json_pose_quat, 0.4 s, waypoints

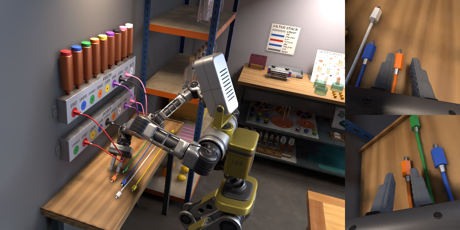R 510 -339 45, 39 -73 -56, -87 -10 -48, 24. L 481 179 51, -9 76 -64, 99 12 0, 24. Base. Camera -162 1294 1038, 29 -84 -46, -92 -37 10
{"right": {"position": [0.510, -0.339, 0.045], "rotation": [0.106, 0.584, -0.663, 0.456], "gripper": 0.024}, "left": {"position": [0.481, 0.179, 0.051], "rotation": [0.315, -0.601, -0.678, -0.281], "gripper": 0.024}, "base": [0.000, 0.000, 0.000]}

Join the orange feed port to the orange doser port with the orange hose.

{"right": {"position": [0.524, -0.364, 0.025], "rotation": [0.256, 0.637, -0.645, 0.335]}, "left": {"position": [0.476, 0.192, 0.025], "rotation": [0.314, -0.600, -0.681, -0.277]}}
